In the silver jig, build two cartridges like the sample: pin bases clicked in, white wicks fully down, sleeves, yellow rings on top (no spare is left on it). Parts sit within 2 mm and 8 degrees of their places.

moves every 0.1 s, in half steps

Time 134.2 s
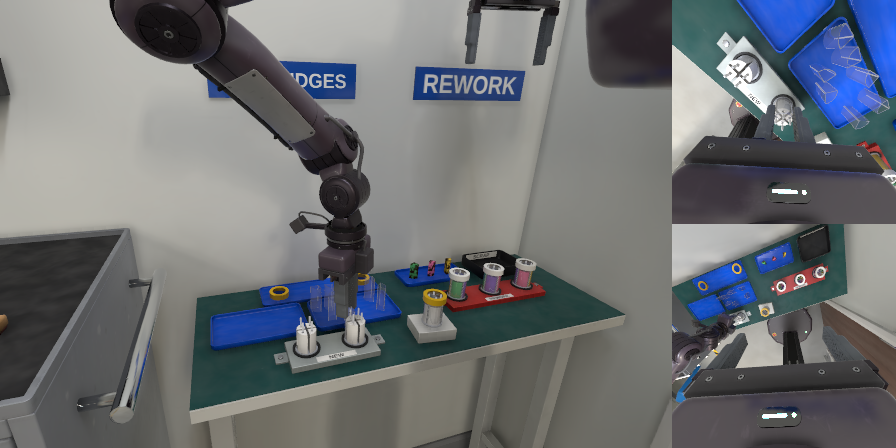C520 R572489422500600500600500508110e630389370 L507593392504600499545499589024e464480346

hold
hold
L503502499
L503504499
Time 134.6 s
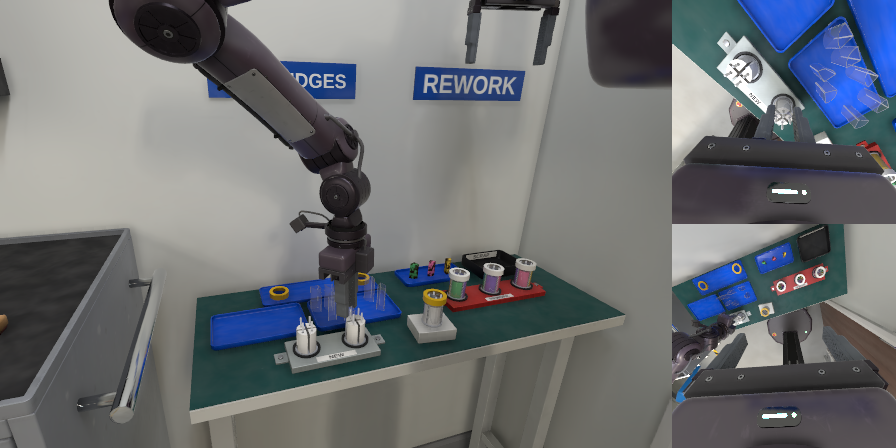C520 R572489421500600500600500508110e630389370 L507593392504600499545499589024e464480346

L503504499
hold
hold
L503498499
hold
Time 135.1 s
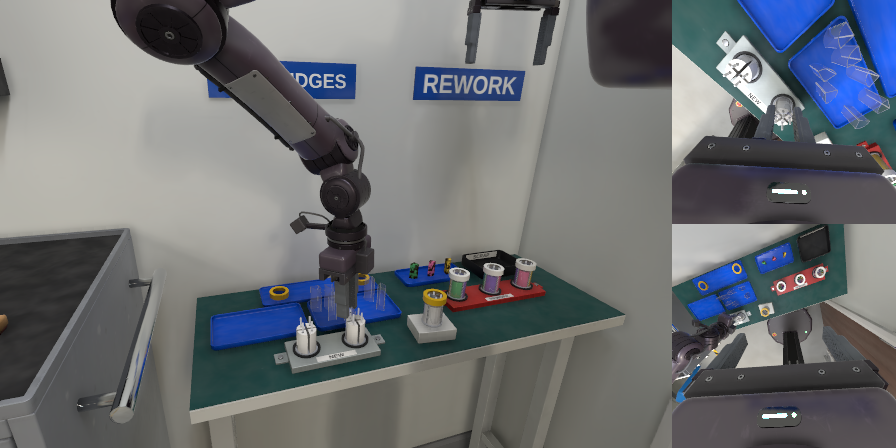C520 R572489422500600500600500508110e630389370 L507594392504600499545499589024e464481347

hold
hold
L501498498500500500507
hold
hold
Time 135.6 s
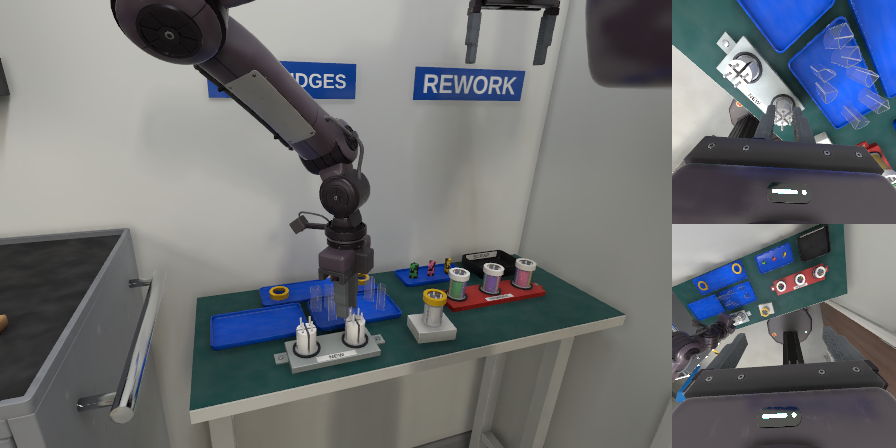C520 R572489421500600500600500508110e630389370 L507594392504600499545499589027e464481347

hold
hold
hold
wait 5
L503500497503500505500
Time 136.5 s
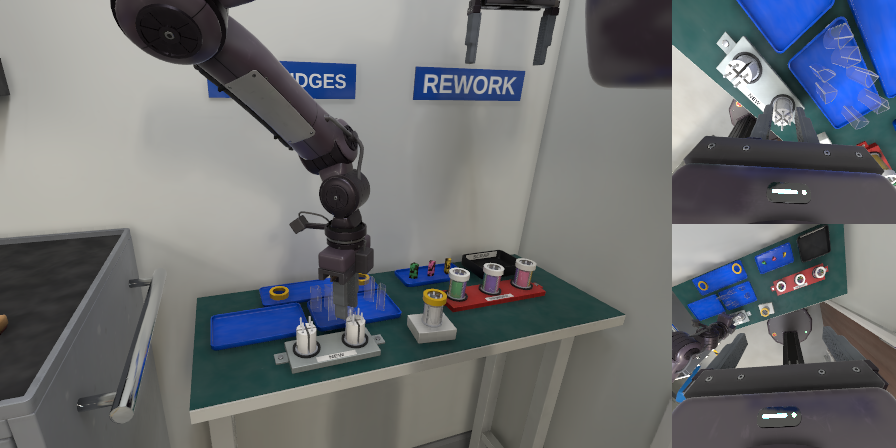C520 R572489422500600500600500508110e630389370 L507594392503600499545499589031e464481346

L503500497503500509497
hold
hold
hold
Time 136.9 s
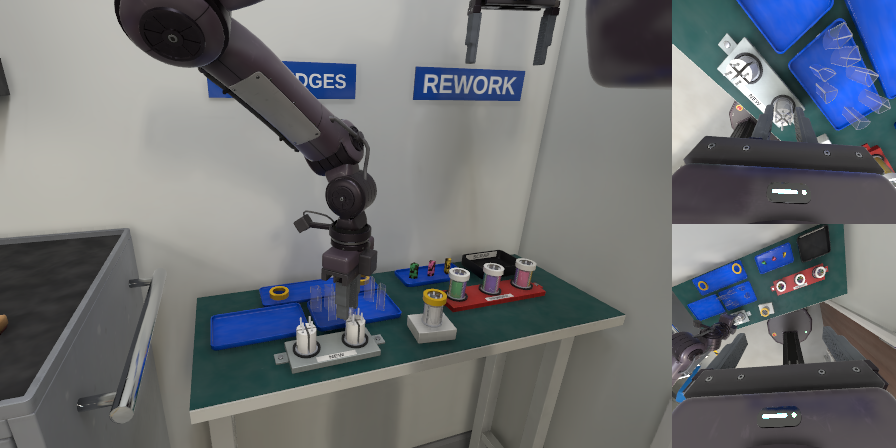C520 R572489422500600500600500508110e630389370 L507594392500600500545500589028e465481347

L501498498500500500497
hold
L503498499500500500497
hold
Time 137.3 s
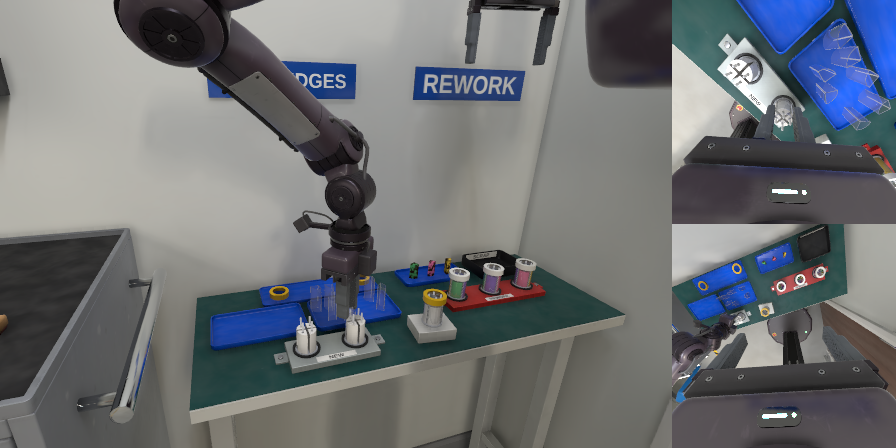C520 R572489421500600500600500508110e630389370 L507594392500600500545500589025e465481347

hold
hold
L501496498497500495500
L501494498495500488500
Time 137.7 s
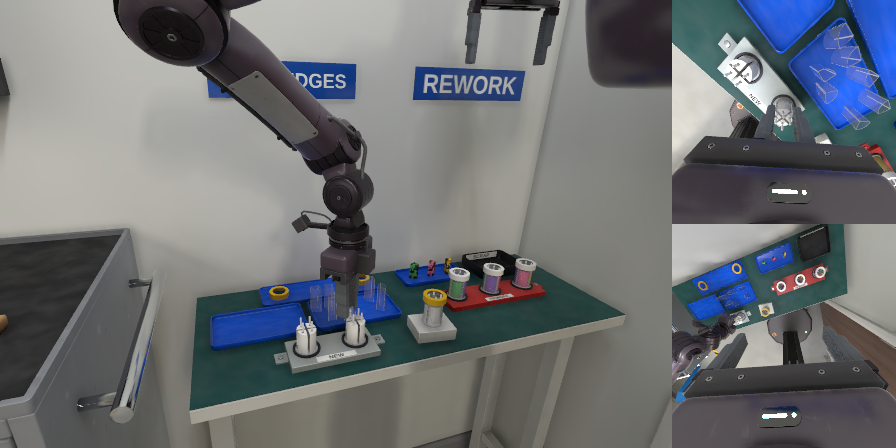C520 R572489422500600500600500508110e630389370 L507593392503600499545500589025e465481347

L501494498497500491500
hold
L503500499
L503504499
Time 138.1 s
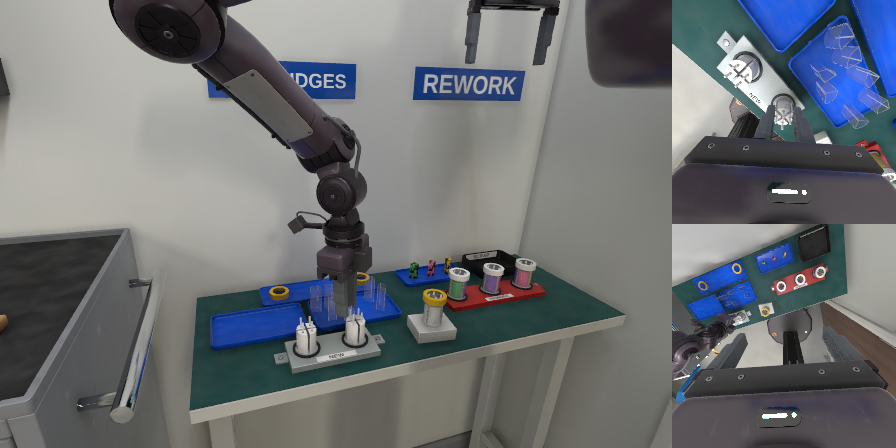C520 R572489421500600500600500508110e630389370 L507593392506600498545499589025e464480346

L503504499
L503502499
hold
hold
hold
